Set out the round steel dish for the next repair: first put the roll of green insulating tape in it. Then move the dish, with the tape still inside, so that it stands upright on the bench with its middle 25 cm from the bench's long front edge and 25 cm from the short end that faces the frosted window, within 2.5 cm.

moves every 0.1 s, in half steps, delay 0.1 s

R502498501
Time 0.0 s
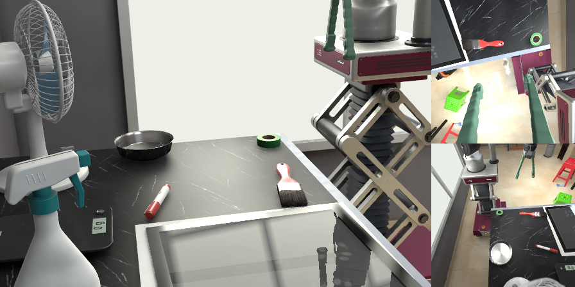C519 R566558550500600499481501598096e594432611

R496510511
R485526527
R471540543
R462552557
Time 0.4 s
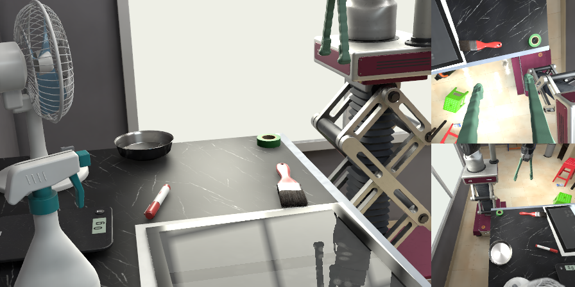C519 R562563556500600499481501598096e592433611

R458558562
R455562565
R456564563
R458566564
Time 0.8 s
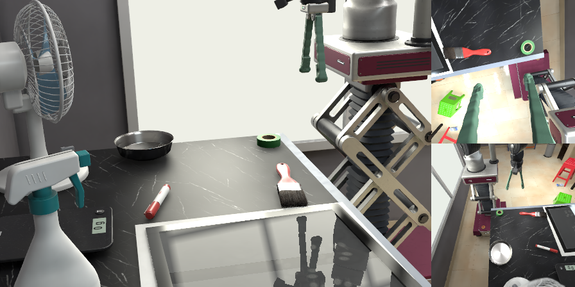C519 R552577569500600499481501598096e582436609

R459564560
R459566558
R462568557
R463570555
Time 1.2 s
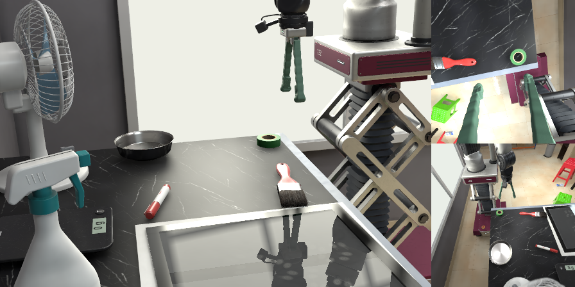C519 R543591582500600499481501598096e569444608

R466574552
R467576548
R475568538502502501500
R482554528
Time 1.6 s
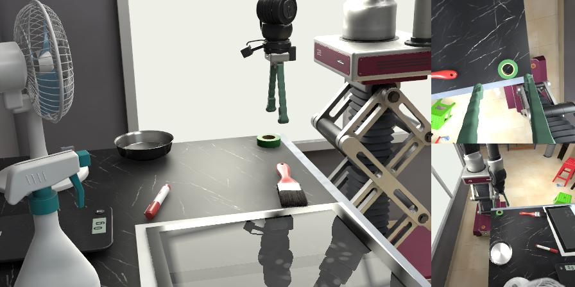C519 R535608592501600500481500598096e554456606

R492532516499500502500
R498512506
hold
R503498499
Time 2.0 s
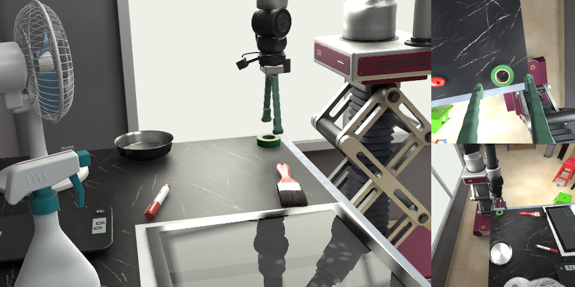C519 R534612594500600500481500598096e550459606

hold
hold
hold
R504496499
hold
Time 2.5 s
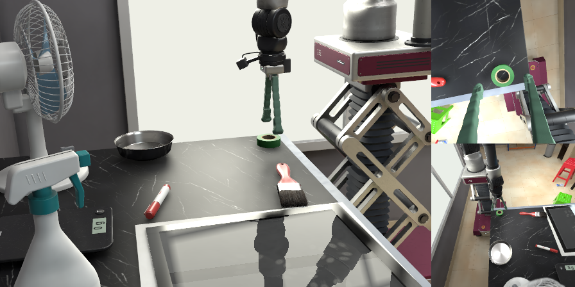C519 R534612594500600500481500598096e551459605

hold
R504500501
hold
R502504501
R497522501
R493542502
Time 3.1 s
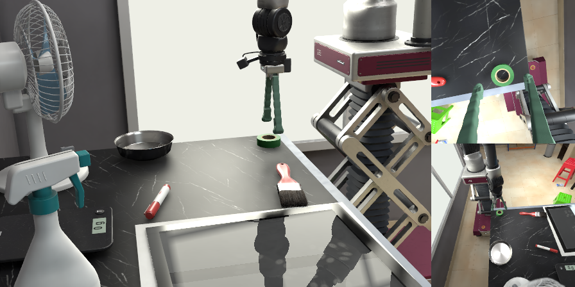C519 R534613594500600500481500598096e549461605

R496546501
R500538500
R504520501
hold
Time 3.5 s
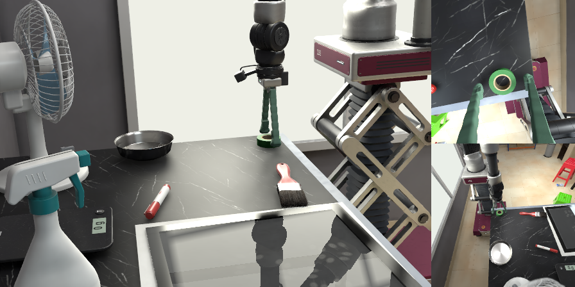C519 R533622594500600500481500598096e545468602

hold
R503498499500500500460
R503498499500500500460
R504498501500500500460
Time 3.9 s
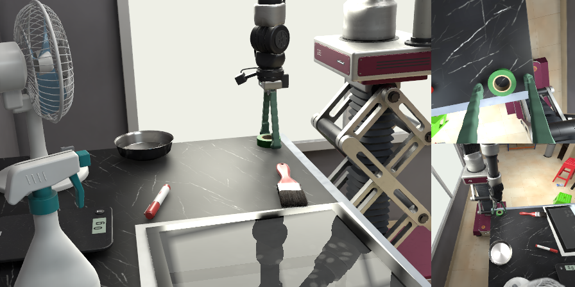C519 R533622594500600500481500598090e545468602

R504500501500500500468
hold
hold
hold
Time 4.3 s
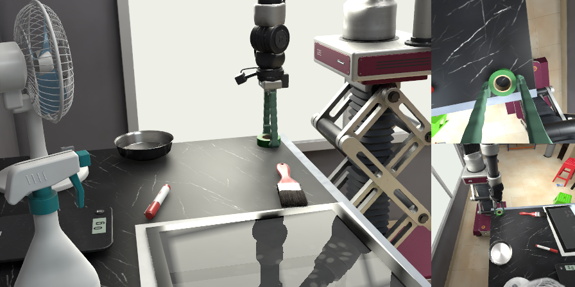C519 R533622594500600500481500598059e545468602

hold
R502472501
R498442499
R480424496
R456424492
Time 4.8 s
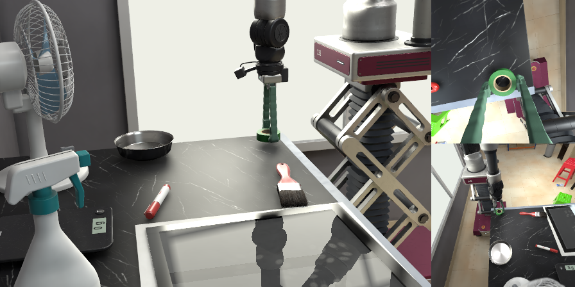C519 R532614594500600500481500598059e549459607

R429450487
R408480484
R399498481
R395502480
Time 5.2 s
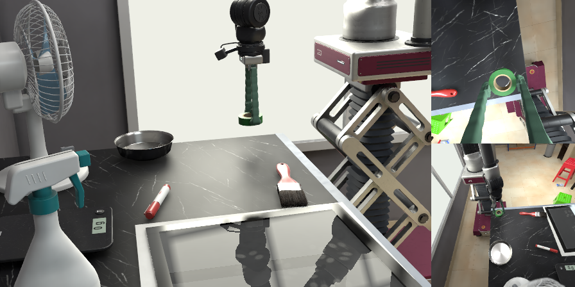C519 R515605591501600500481500598057e545459613

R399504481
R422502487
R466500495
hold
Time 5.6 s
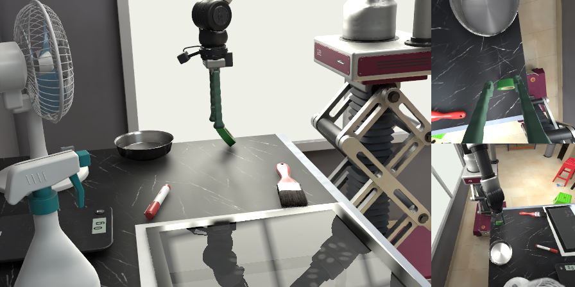C519 R495606587501600500481500598047e539465615

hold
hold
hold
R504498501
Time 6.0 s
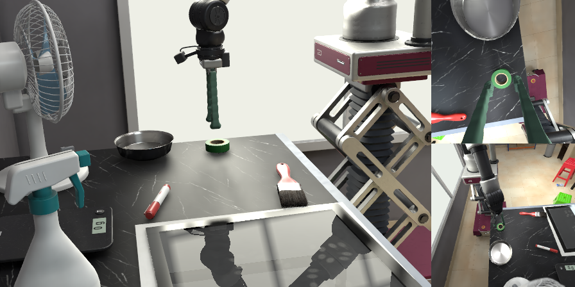C519 R496606587500600500481500598047e539465615

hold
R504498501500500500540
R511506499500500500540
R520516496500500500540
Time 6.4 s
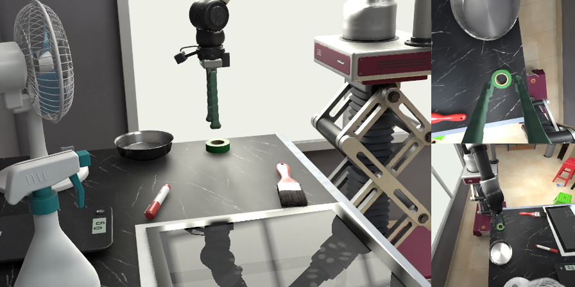C519 R496606588500600500481500598066e539465615

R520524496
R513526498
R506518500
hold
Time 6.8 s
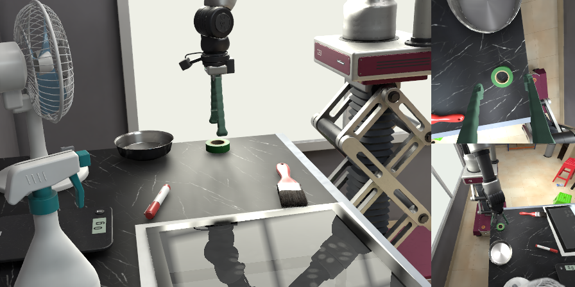C519 R499611587501600500481500598095e538468612

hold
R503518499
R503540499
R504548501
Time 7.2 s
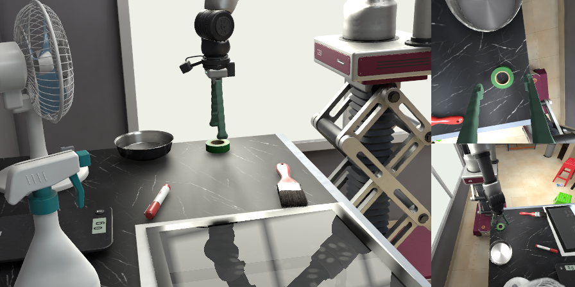C519 R499615587501600500481500598095e537472611

R504542501
R502524501
hold
hold
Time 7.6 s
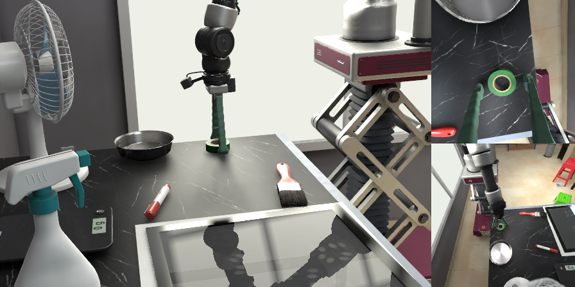C519 R499622587501600500481500598095e534476610

R504498501500500500460
R504498501500500500460
R504498501500500500460
R504498501500500500468
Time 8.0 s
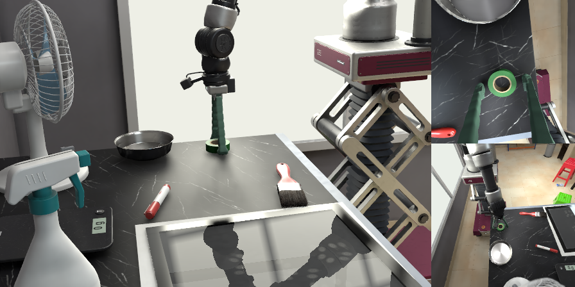C519 R499622587501600500481500598066e534476610

hold
R503498499
hold
hold
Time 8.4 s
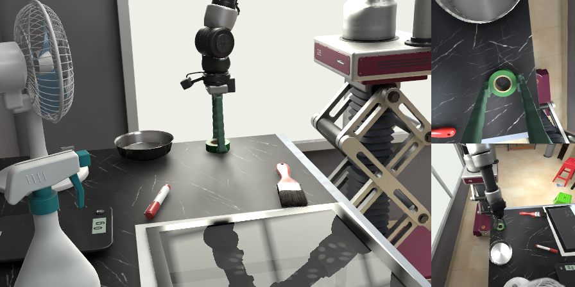C519 R499622587501600500481500598059e534476610

hold
R502470501
R498440499
R478424497
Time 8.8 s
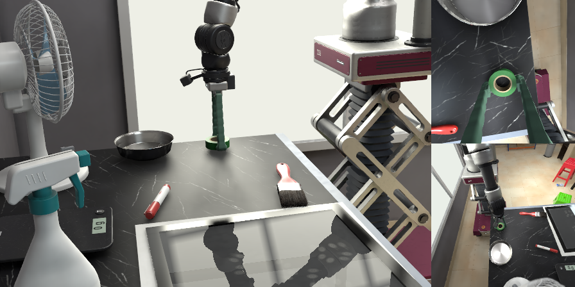C519 R499616587501600500481500598059e536472611

R454424493
R425454490
R406482485
R399502485
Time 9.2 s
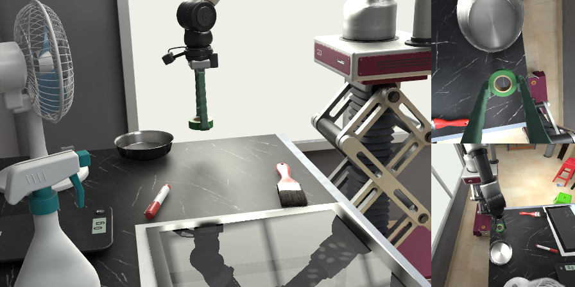C519 R483606584502600500481500598059e534472615

R398506485
R397506487
R401506486
R422504489
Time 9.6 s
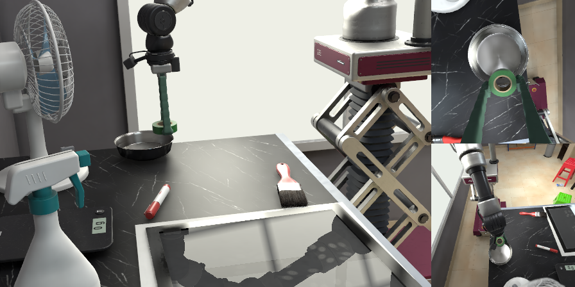C519 R461607581502600500481500598059e526489615

R446502492
R475500498
R497498501
hold
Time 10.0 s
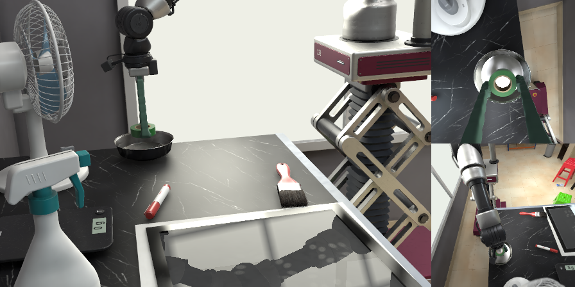C519 R453608579501600500481500598059e523497615

hold
R507520498
R508542496
R509550497
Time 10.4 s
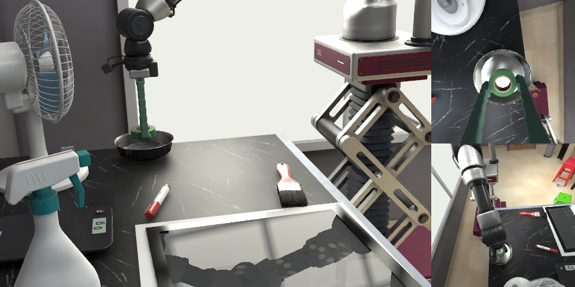C519 R453613579501600500481500598059e523501614

R507540498499500502515
R508524501
hold
hold
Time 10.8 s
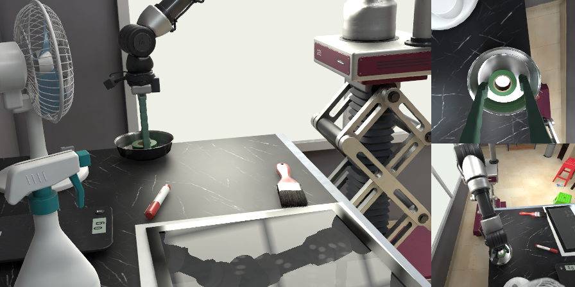C519 R453619578501600500481500598074e522505614

hold
hold
R506468500
R505438504498500499490
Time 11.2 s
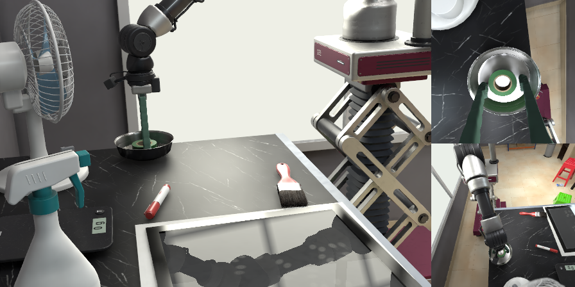C519 R453616578501600500481500598074e522503614

R502424520490500499500
R497434539479500495482
R494462555468500494500
R492492563464500494485
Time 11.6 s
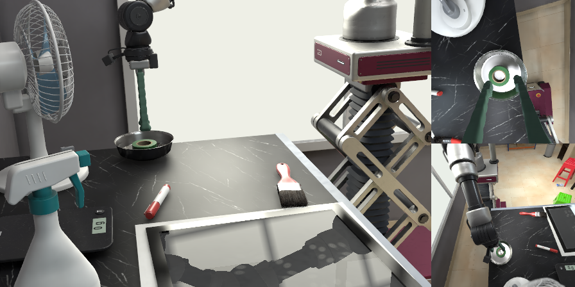C519 R452604585503599486482514597050e521490627

R493506565462500494500
R492506563462500494491
R494504555468500494500
R497502539478500497500
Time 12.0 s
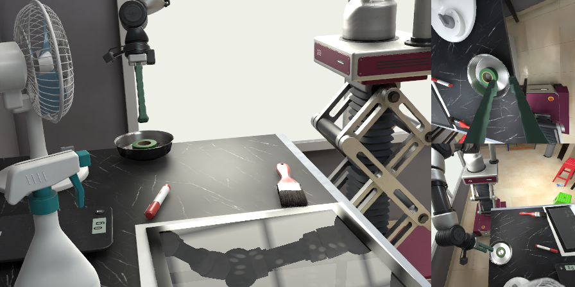C519 R449605598508592462483539591028e516494650

R502498520488500498500
hold
R504498499
hold
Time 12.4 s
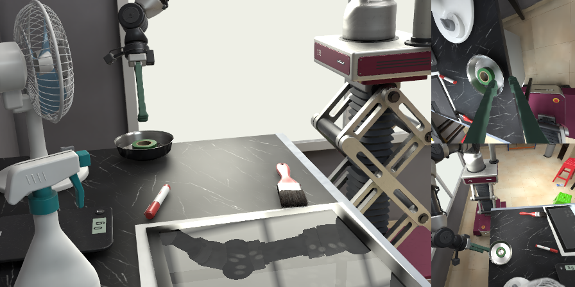C519 R449605601508590457483544588028e515495655

R504500499
R506512494
R507528485
R508538482
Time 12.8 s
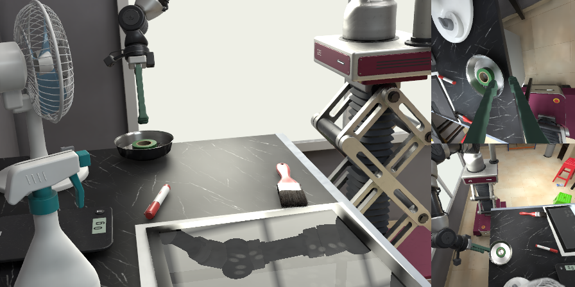C519 R449609599509590457483544588028e514498654

R508542482
R508536484
R509528486
R505514491
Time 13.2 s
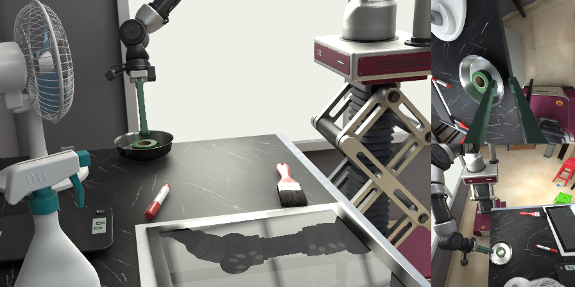C519 R450617595509590457483544588028e513504651

hold
hold
R506496502498502499472
hold
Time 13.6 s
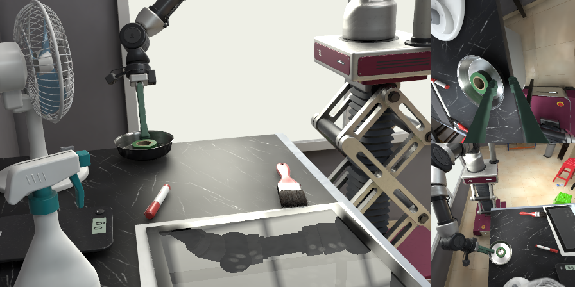C519 R450618595509590457484544588027e513505651

R504498501499500502500
R504498499
hold
hold
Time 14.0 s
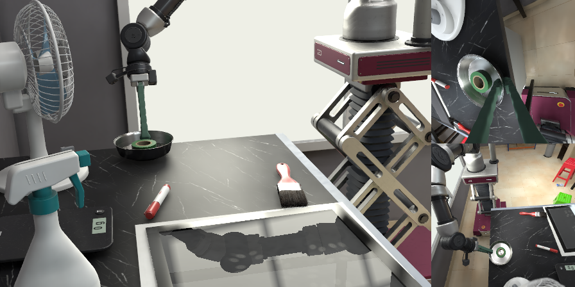C519 R450618595508590457483544588002e513504651

R513472492
R526448479
R548442457
R570458441
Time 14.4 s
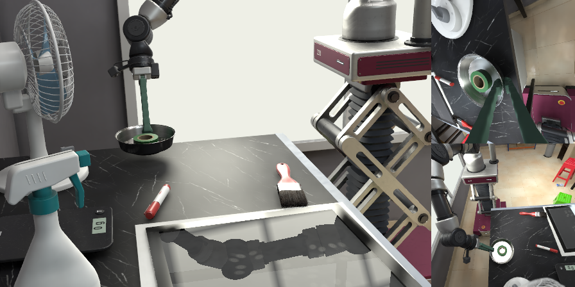C519 R455610591507590458483543589002e515494650

R580476430
R586490425
R585496427
R583496429
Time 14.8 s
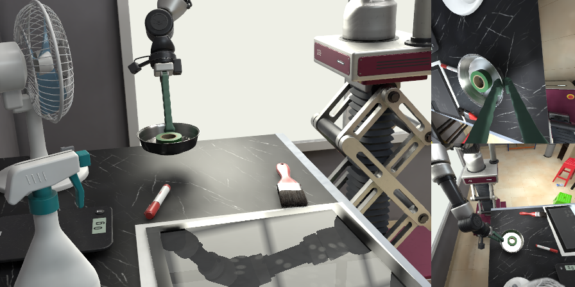C519 R473608575507590457483543589002e520484643

R582502431
R579510434
R561528449
R541540467
